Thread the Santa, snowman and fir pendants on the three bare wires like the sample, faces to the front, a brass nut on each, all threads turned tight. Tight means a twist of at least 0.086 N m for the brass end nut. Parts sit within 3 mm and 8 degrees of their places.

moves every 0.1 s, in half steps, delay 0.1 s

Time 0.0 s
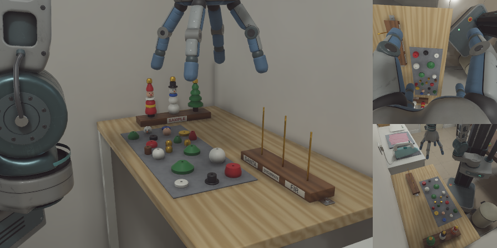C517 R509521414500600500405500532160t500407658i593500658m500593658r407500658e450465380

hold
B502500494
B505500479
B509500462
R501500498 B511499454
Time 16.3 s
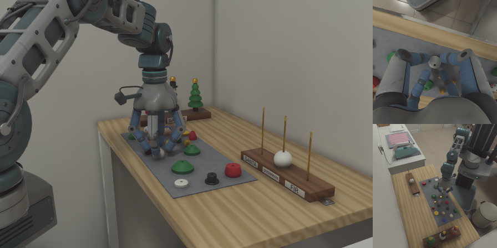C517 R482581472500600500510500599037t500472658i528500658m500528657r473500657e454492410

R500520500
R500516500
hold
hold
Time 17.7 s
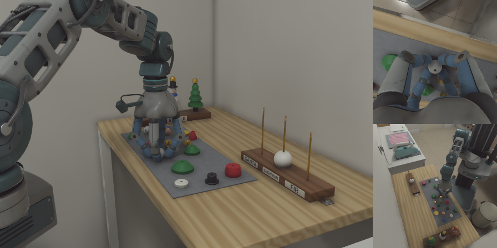C517 R482585472500600500510500599026t500478657i523500658m500524658r477500657e455493411

R500470500
R517454494
R543448483500502500500e515490484
R568448475500504500500e524496482
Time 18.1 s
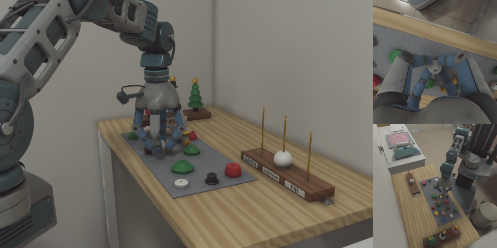C517 R484578471500600500510500599026t500478657i522500658m500523658r477500657e455491409

R582448472500508500500
R589448470500510500500
R591450469500510500500
R591452467500510500500
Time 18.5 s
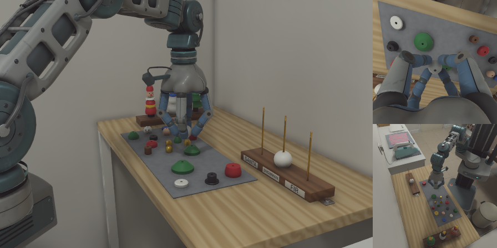C517 R502567465500600500516500599026t500478657i522500658m500523658r477500657e462490406

R591456467500512500500e546506493
R591456467500512498500e545510499
R593458467500512498500e548510503
R593458469500512500500
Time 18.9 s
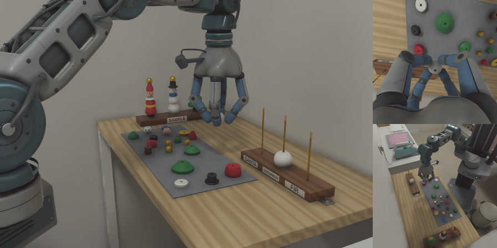C517 R521557458500600500524500597026t500478657i522500658m500523658r477500657e471490404

R595462466500512500500
R591466467500510498500
R586470471500508498500
R576478473500508500500e535472524
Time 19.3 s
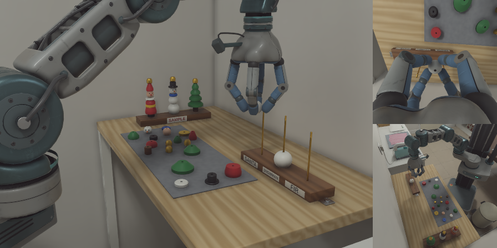C517 R540549450500600500532500595026t500478657i522500658m500523658r477500657e483492404

R565488478500506500500e527468524
R546496485e518488516
R530506488e515500511
R515512494e505496505
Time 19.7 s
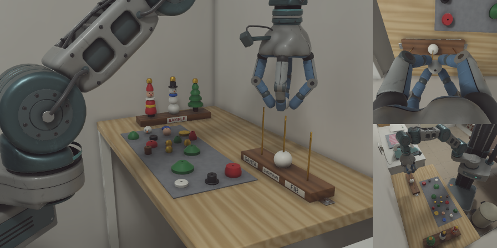C517 R552547446500600500535500594026t500478657i522500658m500523658r477500657e491489408

hold
hold
R500498500
hold
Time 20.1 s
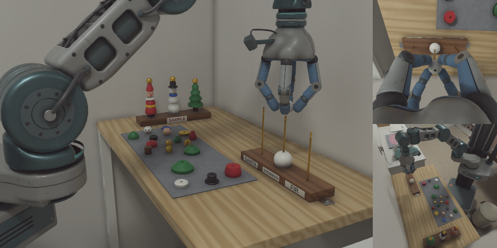C517 R553548445500600500535500594026t500478657i522500658m500523658r477500657e491489408

R500500500500502500500
hold
hold
R500504500
R500508498
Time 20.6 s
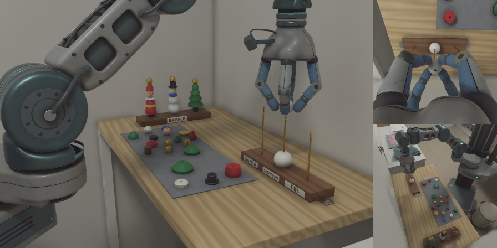C517 R553549445500600500536500593026t500478657i522500658m500523658r477500657e491489408

R500510498
R500512498
R500516498
R500520500
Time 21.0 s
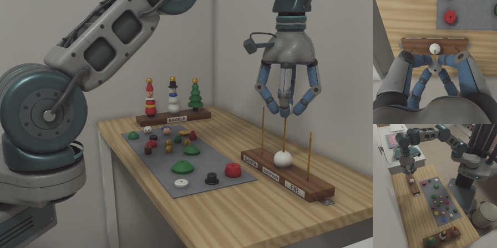C517 R553551445500600500536500593026t500478657i522500658m500523658r477500657e491489408

R500526500
R500536500
R500548500
R500556500
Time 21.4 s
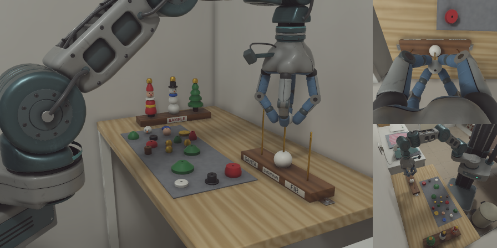C517 R553556445500600500536500593026t500478657i522500658m500523658r477500657e492490408

R500556500
R500548500
R500536500
R500526500t500503499i494500497m500493497r505500498
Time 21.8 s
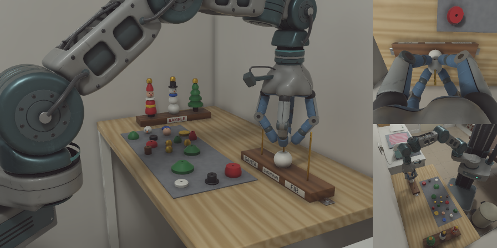C517 R553568445500600500536500593026t500478657i522500658m500523658r477500657e493492408

R500514500t500501499i498500499m500498499r502500499
Rt500499500i501500500m500501500r499500500
Rt500497500i503500500m500503500r497500500
Rt500496500i504500500m500504500r495500500
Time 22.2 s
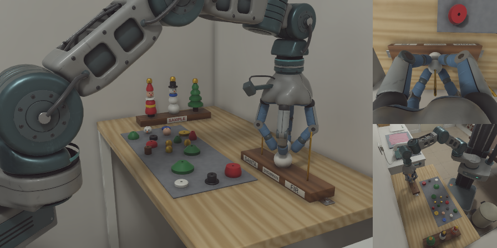C517 R553571445500600500536500593028t500477657i523500658m500524658r476500657e493493408

Rr496500500
Rt500497500i503500500r498500500
hold
hold
hold
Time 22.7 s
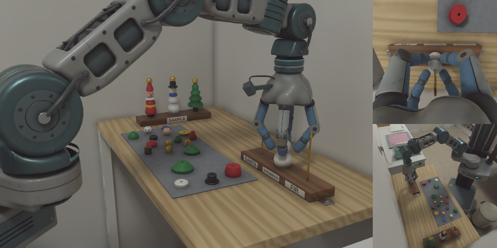C517 R553571445500600500536500593036t500473657i528500658m500528658r472500657e493493408

R498480500
R498456500
R500430500e493486498
R499416502i499500499m500498499e494486501
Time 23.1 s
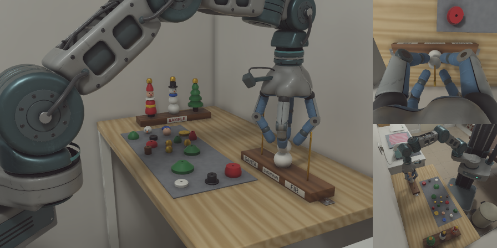C517 R553565445500600500536500593037t500472657i528500658m500528658r472500657e492492408

R479414515t500503499i494500498m500494498r504500499e483476506
R457422535t500503500i497500500m500497500r503500500e472472513
R434444551t500502499i496500499m500496499r503500499e463472515
R422464560t500501501i501500501m500501501r500500501
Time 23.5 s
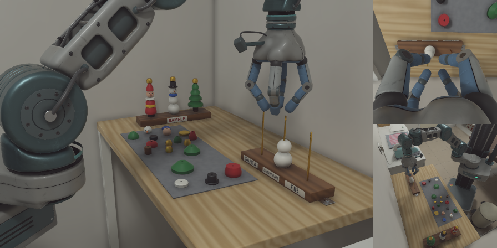C517 R549550448501600500536499593031t500474657i524500657m500524657r474500657e489487408

R417478566t500502500i497500499m500496499r503500499
R416484568t500499501i501500501m500501501r499500501
R413492567t500499500r500500501
R413496567t500499500r499500501
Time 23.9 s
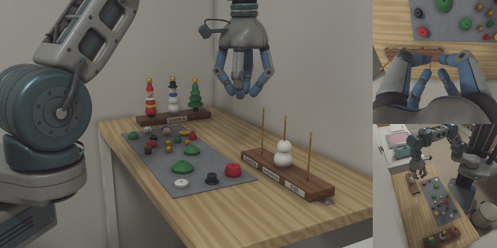C517 R530544464501600500536500593029t500475657i524500657m500523657r476500657e480482413

R413500567e469496524
R416506568m500501500e471502526
R415512566
R416516568
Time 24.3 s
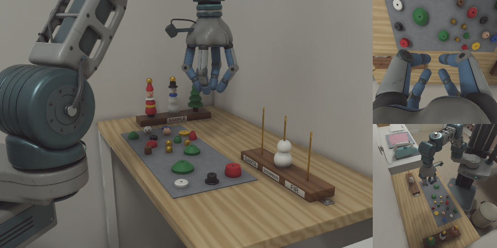C517 R512544478500600500536500593031t500475657i525500658m500525658r475500658e472480418

R415522566
R417528564
R421536563
R425544562e479518540
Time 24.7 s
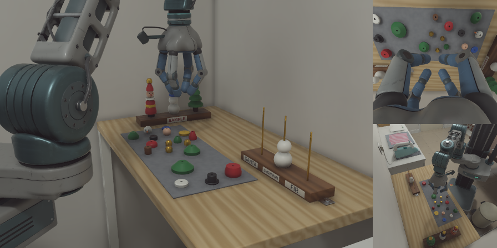C517 R495549492500600500536500593031t500475657i525500658m500525658r475500658e466480426

R427554557e479522542
R434564551e481524542
R446572542e484524537
R460576530e490524533
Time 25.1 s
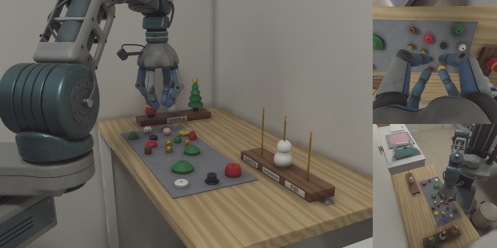C517 R481561504500600499536500593031t500475657i525500658m500525658r475500658e462484435

R474570519e494524526
R484558512e498524515
R495544505e500516510
R499530502e501510506
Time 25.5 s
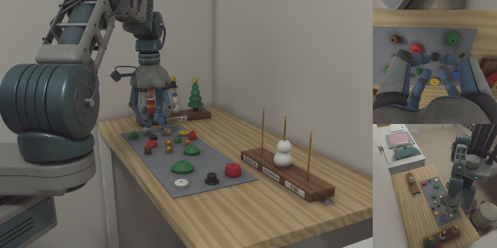C517 R475575508500600500536500593031t500475657i525500658m500525658r475500658e460489441

R500516500
hold
hold
hold
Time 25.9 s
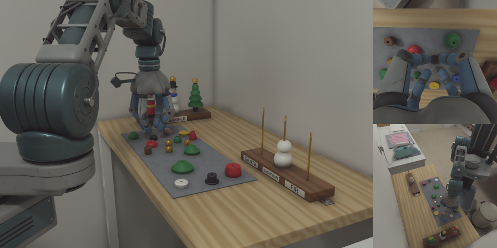C517 R475578509500600500536500593031t500475657i525500658m500525658r475500658e460491442

R502510500
R504522499
R504528499
R502526500
R500520500
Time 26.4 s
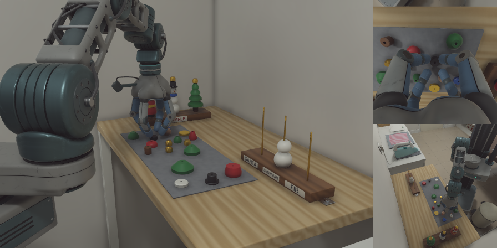C517 R476582508500600500536500593031t500475657i525500658m500525658r475500658e461492442

R498514500
R498508500
R500504500
hold
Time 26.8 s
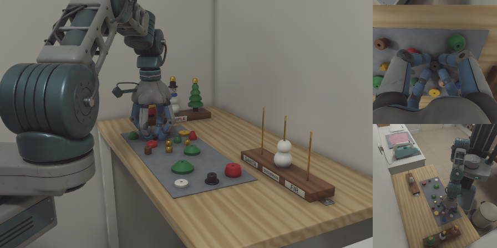C517 R476585508500600500536500593031t500475657i525500658m500525658r475500658e461493443

Rt500505500i495500500m500495500r505500500
hold
Ri495500500m500495500r505500500
Rt500505500i495500500m500494500r506500500
Rt500505500i495500500m500494500r506500500
